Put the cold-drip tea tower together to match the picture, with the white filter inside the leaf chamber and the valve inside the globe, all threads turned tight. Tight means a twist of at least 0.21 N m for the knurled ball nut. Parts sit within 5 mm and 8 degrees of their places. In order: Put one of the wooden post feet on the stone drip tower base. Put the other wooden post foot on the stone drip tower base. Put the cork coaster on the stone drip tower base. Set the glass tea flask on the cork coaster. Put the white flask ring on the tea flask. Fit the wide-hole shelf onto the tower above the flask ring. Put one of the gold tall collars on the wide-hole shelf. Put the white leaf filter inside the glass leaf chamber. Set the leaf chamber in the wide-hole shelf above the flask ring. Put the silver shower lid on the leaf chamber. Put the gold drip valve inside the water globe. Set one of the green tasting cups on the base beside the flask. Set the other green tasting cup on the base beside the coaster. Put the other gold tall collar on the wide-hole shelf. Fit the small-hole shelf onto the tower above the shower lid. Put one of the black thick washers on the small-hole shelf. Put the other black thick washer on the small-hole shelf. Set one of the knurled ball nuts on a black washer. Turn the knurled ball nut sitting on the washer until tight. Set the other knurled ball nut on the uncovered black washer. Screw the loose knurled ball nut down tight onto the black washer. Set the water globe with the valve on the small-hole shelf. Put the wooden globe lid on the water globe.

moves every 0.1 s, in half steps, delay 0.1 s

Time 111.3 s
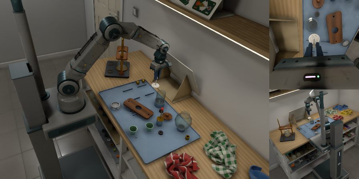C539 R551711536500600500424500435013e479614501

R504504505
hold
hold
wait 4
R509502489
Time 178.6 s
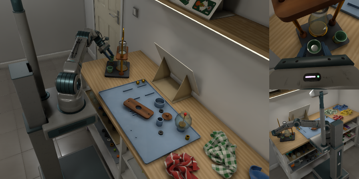C539 R467742645563574477466500406048e428667576

R500524500
R501520498
R500516500
R500510500
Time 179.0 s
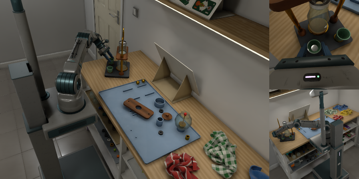C539 R467748645563574478467500406048e427670576

hold
hold
R501498498500500500514
hold
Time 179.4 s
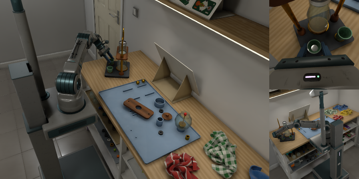C539 R467749645563574478467500406048e427671577

R500500500
hold
R497498500
R490486503
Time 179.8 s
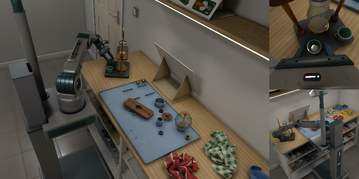C539 R467749645563574478467500406062e427671577

R478472509
R462448514
R452434516
R464450510
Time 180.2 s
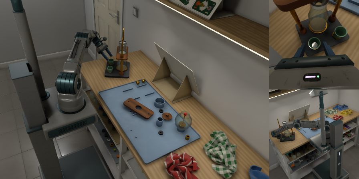C539 R461741647563574478467500406062e425670577

R486480505
hold
hold
hold
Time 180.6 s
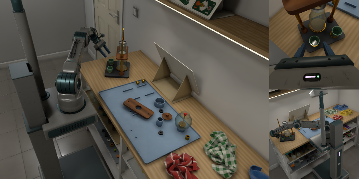C539 R458737648563574478467500406062e423669576

hold
R494450501500500500468
R490400500502502501500
R491372483502510501500
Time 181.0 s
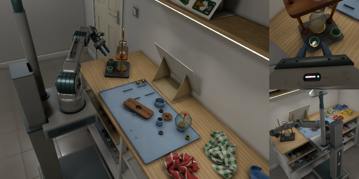C539 R458731648563574478467500406035e423667576

R497384458500520500500
R502410426500536500500
R502436396500552500500
R501460374497562500500
